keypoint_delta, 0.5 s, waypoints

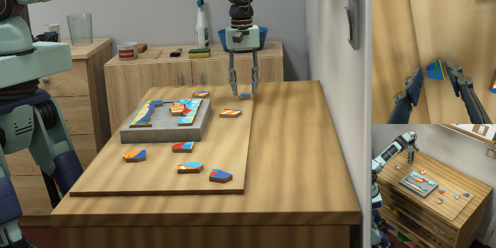R 145 441 1813, 0 100 1, -100 0 -2, 46. Base. Camera 491, -2 29 96, 100 7 0

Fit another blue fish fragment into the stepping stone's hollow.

R500511500500499500500500500 B500500500
